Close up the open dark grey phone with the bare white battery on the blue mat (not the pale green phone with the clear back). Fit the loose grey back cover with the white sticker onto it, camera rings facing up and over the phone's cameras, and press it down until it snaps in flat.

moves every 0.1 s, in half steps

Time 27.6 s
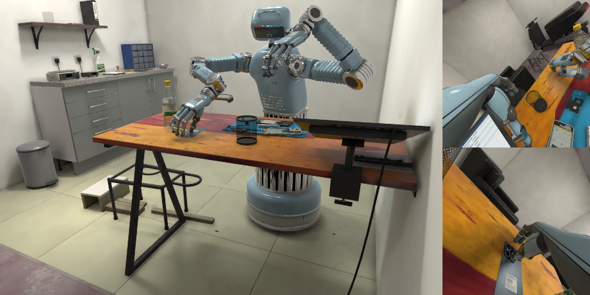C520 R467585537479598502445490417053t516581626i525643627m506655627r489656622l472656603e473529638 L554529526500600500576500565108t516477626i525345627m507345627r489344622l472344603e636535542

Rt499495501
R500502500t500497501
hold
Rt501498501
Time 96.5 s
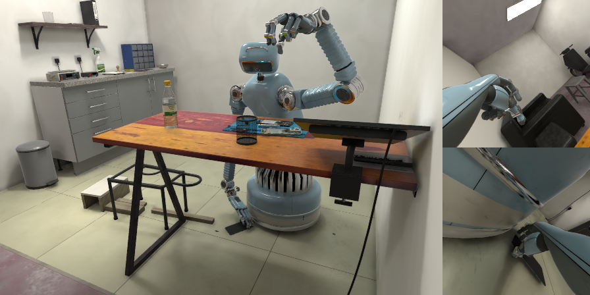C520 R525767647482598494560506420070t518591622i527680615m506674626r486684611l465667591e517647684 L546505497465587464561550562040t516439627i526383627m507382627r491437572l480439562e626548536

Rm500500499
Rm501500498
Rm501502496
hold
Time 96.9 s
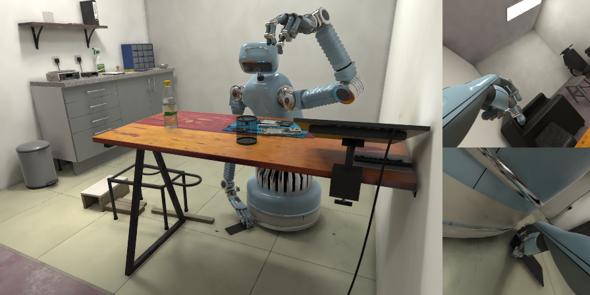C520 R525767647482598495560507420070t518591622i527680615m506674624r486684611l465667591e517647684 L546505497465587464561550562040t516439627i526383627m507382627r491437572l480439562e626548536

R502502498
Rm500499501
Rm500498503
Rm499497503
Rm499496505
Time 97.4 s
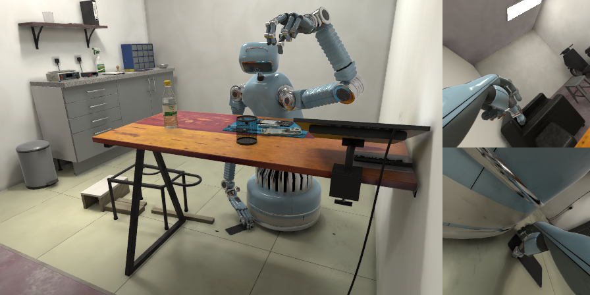C520 R525767646482598495560507420071t518591622i527680615m507676623r486684611l465667591e517647684 L546505497465587464561550562040t516439627i526383627m507382627r491437572l480439562e626548536

Rt500499500m499498502l500500501
R498498502m499497502
R498494500m499499501l500501500
R498490500502504498500t500499501
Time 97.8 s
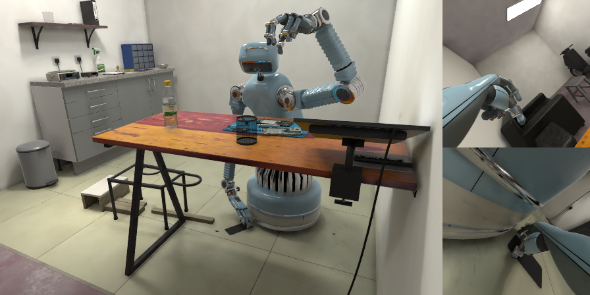C520 R525766646482598495560507420071t518590622i527680615m505674626r486684611l465667591e517647688 L546505497465587464561550562040t516439627i526383627m507382627r491437572l480439562e626548536

R498490498502508496500l500501499
R496488496502512494500
R494486490500516494500
R489490485500518494500l500501498
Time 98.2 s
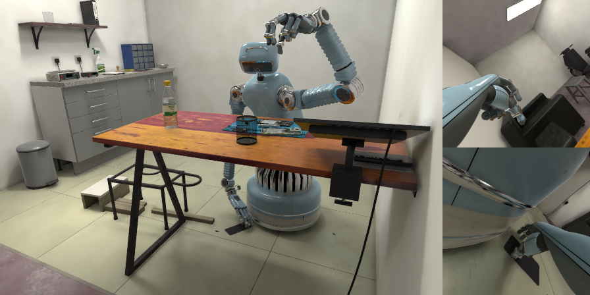C520 R525764646485599498553506415072t518589623i527680615m505674626r486684611l465668590e516645694 L546505497465587464561550562040t516439627i526383627m507382627r491437572l480439562e626548536

R487494481500516492500
R489498483500514494500l499500500
R491500486500510496500l500499502
Rl500499502
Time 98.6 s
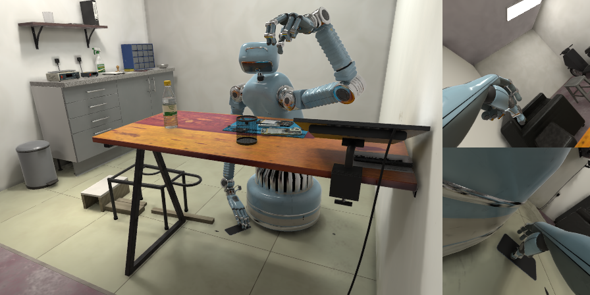C520 R523763643489599500545505411072t518589623i527680615m505674626r486684611l464669589e516646692 L546505497465587464561550562040t516439627i526383627m507382627r491437572l480439562e626548536

hold
R500500502500500500500l500501498
Rl500501498
R500500500t499497501i500495504m501496502
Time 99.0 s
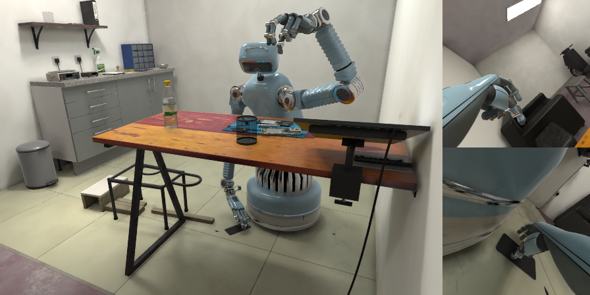C520 R522763642490600500544504410072t518589623i527680615m505674626r486684611l465667591e516646692 L546505497465587464561550562040t516439627i526383627m507382627r491437572l480439562e626548536

Rm501497501l500501499
hold
R500500500t500498501i499495503m501499500
Rt500498501i499495503m500499500
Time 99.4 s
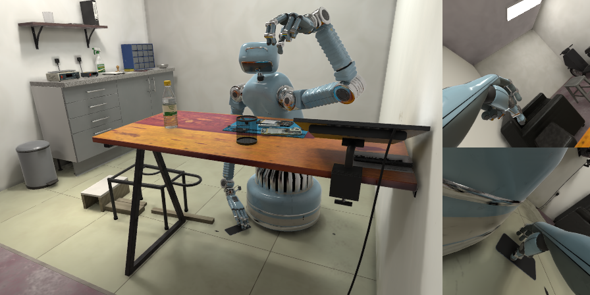C520 R522763642490599500544504410071t517586624i526674619m506671627r486684611l465667591e516646692 L546505497465587464561550562040t516439627i526383627m507382627r491437572l480439562e626548536

Rt500497501i499495503l499501498
Ri500495503m500499500
Rt499497501i500495503m500499500
Rt499497501m500499500l500501499
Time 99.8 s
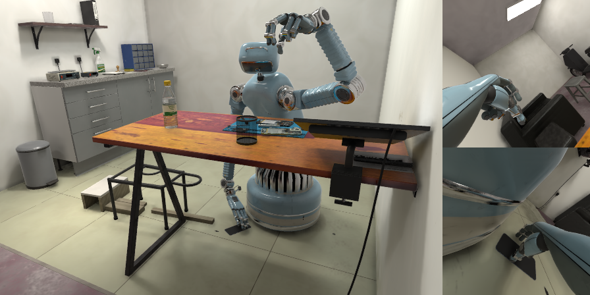C520 R522763642490599500544504410070t517583625i526667623m506670627r486684611l465666593e516646692 L546505497465587464561550562040t516439627i526383627m507382627r491437572l480439562e626548536

Ri500497501m500499500
Rt500497501m500499500
Rm500499500
Ri500498501m500499500l500501498
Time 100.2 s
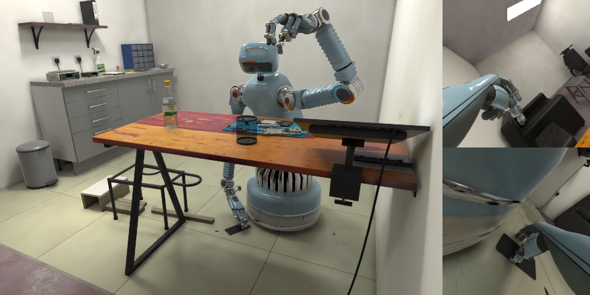C520 R522763642490599500544504410071t516579626i526664624m506668627r486684611l465667591e516646692 L546505497465587464561550562040t516439627i526383627m507382627r491437572l480439562e626548536

Rm500499500
R502506506498506502500m500499500
R503512512496510506500i500499500m500499500l499501499
R506512510m500499500l499501499
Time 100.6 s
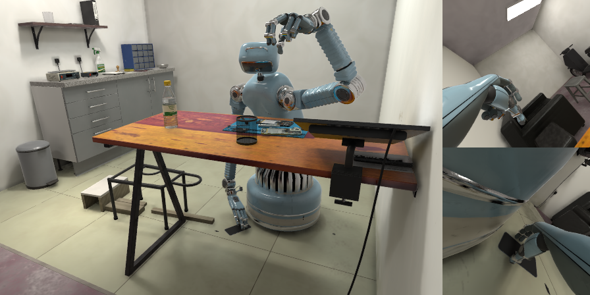C520 R523765643488599499540504408070t516579627i526662625m506667627r486684611l466665593e519646690 L546505497465587464561550562040t516439627i526383627m507382627r491437572l480439562e626548536

R502510504500502502500i500499500m500499500
R500506498m500499500l500501498
R502504500m500499500
R500504498m500499500
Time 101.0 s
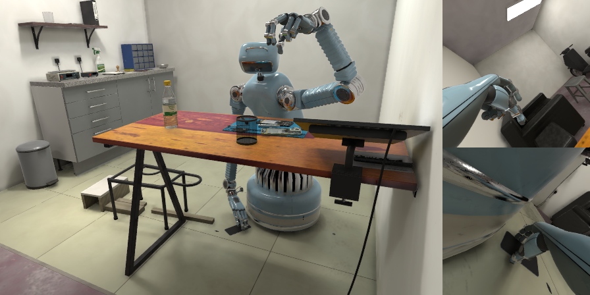C520 R523766643487599499539504408069t516578627i526662625m506666627r486684611l466664595e519647686 L546505497465587464561550562040t516439627i526383627m507382627r491437572l480439562e626548536

R500504500m500499500l500501499e501504480
R500504500i500499500m500499500e499502478
R500504500i499499500e497502474
Ri499498500m501499499
